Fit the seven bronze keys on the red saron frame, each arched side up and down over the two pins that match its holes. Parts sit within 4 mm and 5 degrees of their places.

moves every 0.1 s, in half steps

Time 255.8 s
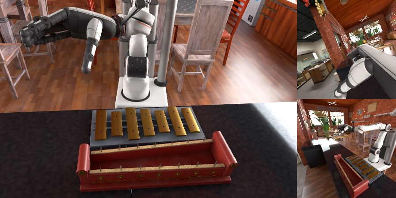C538 R448566380466535413410459518136t521485675i530648677m506649678r482650673l460647646e496562535

hold
B495499500
B482496500
R499498504 B467492500
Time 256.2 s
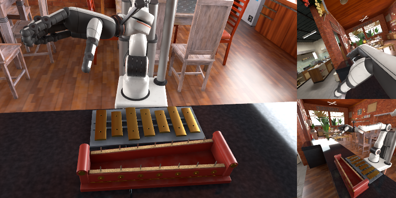C538 R447567383466535413411459518136t521484675i530648677m506649678r482650673l460647646e496562538

B456489500
B454488500
B460490500
B475494500
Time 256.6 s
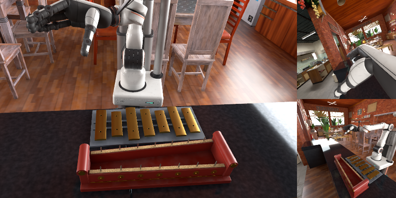C538 R441566403466535413410459518136t521484675i530648677m506649678r482650673l460647646e491562557

hold
hold
hold
hold
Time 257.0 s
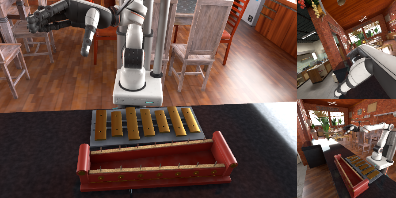C538 R442566403466535413411459518136t521484675i530648677m506649678r482650673l460647646e490562559

hold
hold
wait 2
Ri499500500m500496500
Ri497500500m500472496r500482502l500495503
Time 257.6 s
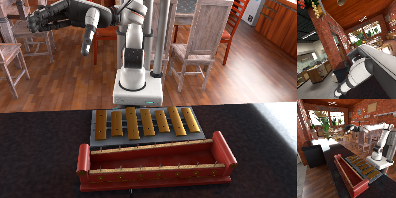C538 R442566403466535413411459518136t521485675i530649677m506648678r482650673l460647646e490562559

Ri494500500m501433475r500445491l503462510
Ri493500499m502422441r502414454l509421491
Rm503447436r504429429l510416449
Rm502481456r502469438l505450434
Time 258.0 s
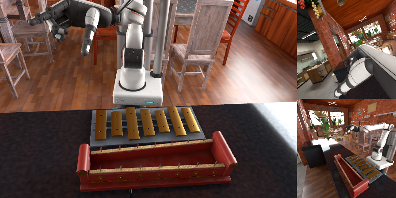C538 R442566403466535413410459518102t521484675i523646677m507570635r484572645l467583649e490562559

Rr501494470l501489451
Rm500499495r501500493l500501484
Rt500501500i500501500r501500494l501502493
R502504498t500506501i500495500
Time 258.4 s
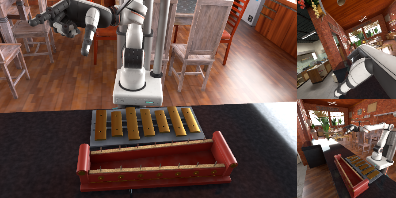C538 R442566403466535413410459518096t522485675i522643678m509562606r486557598l469554588e490562559

R503510493504500497500t500511501i500490500
R510522484508498497500t500515501i500488500
R517536477511498494500t500513501i500489500
R526552468515498492500t499512500i499488500
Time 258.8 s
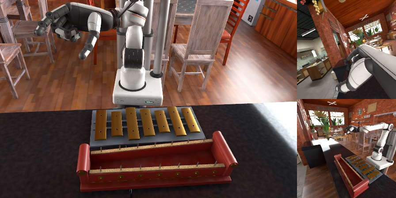C538 R444571400468540414409461516074t522500677i522630678m508562606r486557594l470556584e490561556

R533562463519496489500t499512500i499488500
R542568466521496489500t500510500i500489500
R545568473523496489500t500511500i500489500
R550568483523494489500t500510500i500488500
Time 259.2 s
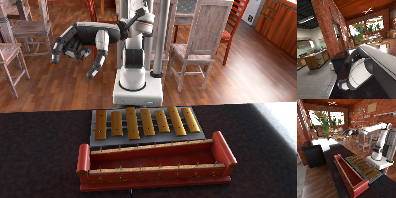C538 R453586393473555421406466508054t521513677i521615678m508562606r486557594l470556584e488559547

R553570492521494489500t500509500i500488500
R555568506521496489500t500510500i500488500
R555566516521496489500t500510500i500494500
R554562524519494489500t500510500i500495500
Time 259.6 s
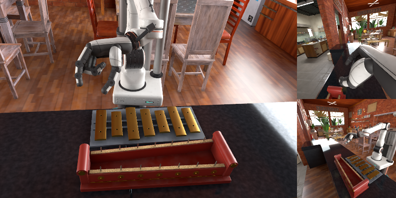C538 R465602394480568429404473501034t521526677i522602678m509561605r486557594l470556584e487558544

R553562533519494489500t500503499i500494499m500501500r500500499
R550560539519496491500i499498500
R547558544519496491500t501500500i499499500
R545558548519496489500t501510499i501492498m500500498r500500498l500500499
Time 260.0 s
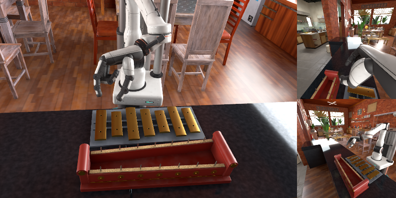C538 R476614402485576437402478496029t521529676i521599678m509562605r486557594l470556584e485559545

R544560550517496489500t500502501i500500499m500500501r499500500l500500501
R540560551517496491500t500501500i500502500m500500501r500500501l500500501
R536560553519496491500r500500501
R534562554519496489500
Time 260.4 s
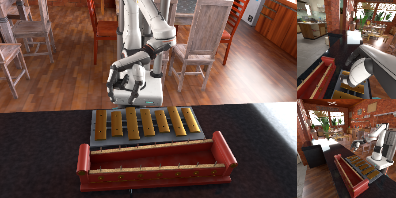C538 R485628413492584447401485492026t522533676i522599678m509562606r486557594l469556585e483559548

R532566552519496489500
R527568547519496489500
R522572543519498489500
R515574532519498489500
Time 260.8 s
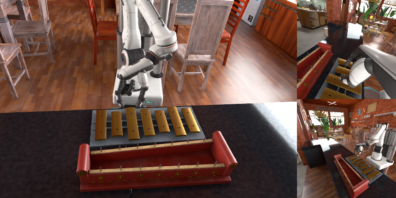C538 R493643424499591458401493488026t522533676i522599678m509562606r486557594l469556585e481560549

R507574517517496491500
R501564506511496494500
R500550502
R500528502502500498500
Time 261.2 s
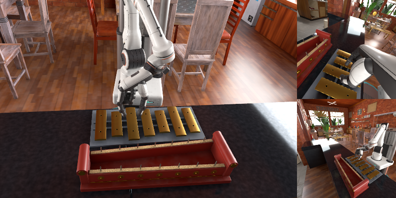C538 R495660428504594467401499486026t522533676i522599678m509562606r486557594l469556585e483559544

hold
hold
R498498500
hold
hold
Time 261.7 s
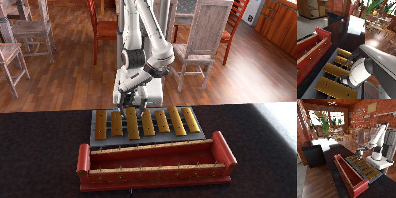C538 R495661428505594467401500486026t522533676i522599678m509562606r486557594l469556585e484559544

R498498500
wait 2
R502512500
R506524501
R504524501
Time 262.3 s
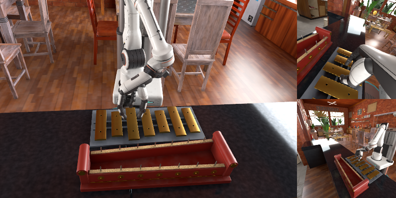C538 R495662428505594467401500486026t522533676i522599678m509562606r486557594l469556585e484558543

R502518500
R500518500
R500520500
R498518500
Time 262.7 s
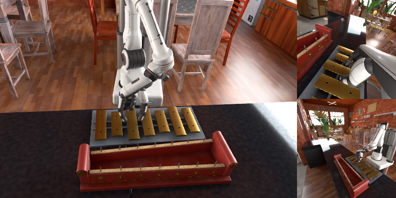C538 R496668428505594467401500486026t522533676i522599678m509562606r486557594l469556585e485558540

R498516502
R498516502
R500514500
hold
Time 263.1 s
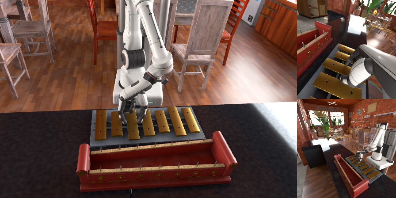C538 R495671428505594467401500486026t522533676i522600678m509562606r486557594l469556585e486558538

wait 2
Rt499500501i499499500
hold
R498502500
R498506500
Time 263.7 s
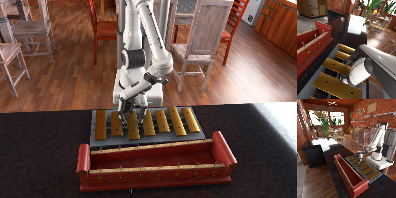C538 R495672428505594467401500486026t521533677i521600678m509562606r486557594l469556585e486558538

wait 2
Rt500501500i500497500
Rt501507499i501494499l501500499
Rt502520495i503482496m500500496r500500496l501500497
Rt503532491i504471492m500499495l501501496
R500500500t502534489i504468490r500500496
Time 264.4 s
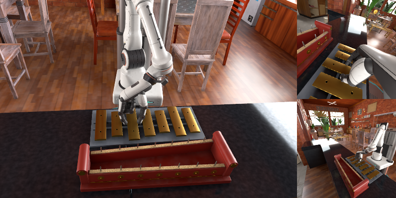C538 R496672428505594467401501486022t522536677i522598678m509562603r486557592l470556583e487558538

R498488500t502534489m500500495r500500496l501501496
R498470500i505468490m500500495r500500496
R500444500t504533490r500500496l501501497
R506424497i505467489m500500496r500501496l500501497
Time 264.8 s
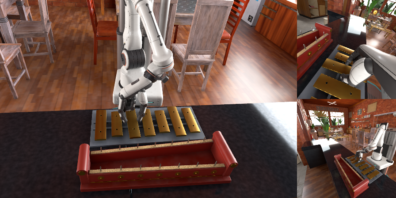C538 R496666428505594467401500486021t520537676i523598678m509561596r486557586l470557578e485558541

R519410489m500500496r500501496l500501497
R537406476
R557418461500500498500m500501496r499501496l500501497
R574438451
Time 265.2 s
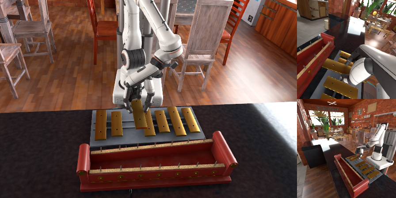C538 R501650425505594467401500486021t520537676i522598678m509561593r486558583l470558575e484558541

R583456446500498498500
R587470445499498496500t506533490m500502498r500502499l500501499
R589482443
R589488443499500494500
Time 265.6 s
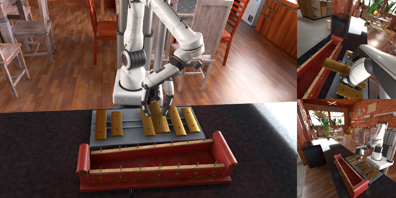C538 R522643412506595468401502486022t521537676i522597678m509564589r486560580l469560573e494557525

R589492443499498494500r499502499
R589492443499498494500
R587494445
R589496443499498494500
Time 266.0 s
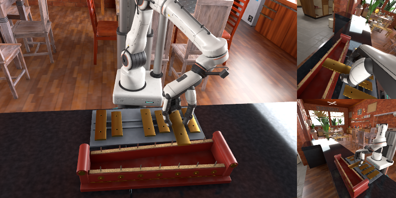C538 R539642401508595469401504486022t521537676i522597678m509564589r485561579l469560572e506561509

R589496443
R587496443
R581500448497498496500
R570504455
